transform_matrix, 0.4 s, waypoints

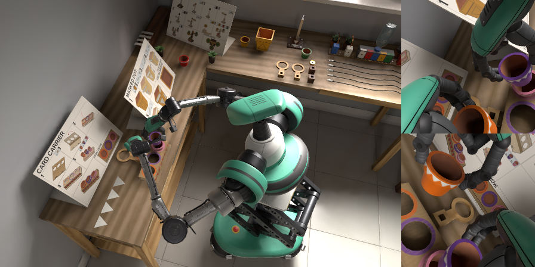R 579 127 872, 2 -1 -100, 73 68 0, 52, tips 16 12 124, 24 78 126, 6 79 125, -10 43 56, -22 42 51. L 568 247 915, 1 0 -100, -86 51 -1, 52, tips 16 -12 124, 24 -78 125, 6 -79 125, -10 -43 56, -22 -42 51. Base. Camera -34 742 2153, 28 -48 -83, -87 -50 0
right matrix: -0.679 0.734 0.017 0.579 0.733 0.680 -0.014 0.127 -0.021 0.003 -1.000 0.872; gripper: 0.052; thumb: 0.016 0.012 0.124; index: 0.024 0.078 0.126; middle: 0.006 0.079 0.125; ring: -0.010 0.043 0.056; little: -0.022 0.042 0.051
left matrix: -0.505 -0.863 0.006 0.568 -0.863 0.505 -0.001 0.247 -0.002 -0.006 -1.000 0.915; gripper: 0.052; thumb: 0.016 -0.012 0.124; index: 0.024 -0.078 0.125; middle: 0.006 -0.079 0.125; ring: -0.010 -0.043 0.056; little: -0.022 -0.042 0.051
base: 0.000 0.000 0.000

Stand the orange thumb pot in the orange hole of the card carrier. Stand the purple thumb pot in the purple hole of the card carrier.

right matrix: -0.679 0.734 0.017 0.579 0.734 0.679 -0.012 0.127 -0.020 0.004 -1.000 0.873; gripper: 0.038; thumb: 0.016 0.026 0.123; index: 0.023 0.070 0.125; middle: 0.006 0.071 0.123
left matrix: -0.505 -0.863 0.006 0.568 -0.863 0.505 0.001 0.247 -0.004 -0.004 -1.000 0.916; gripper: 0.037; thumb: 0.017 -0.027 0.122; index: 0.023 -0.071 0.124; middle: 0.006 -0.071 0.123; ring: -0.011 -0.043 0.056
base: -0.009 0.010 0.096
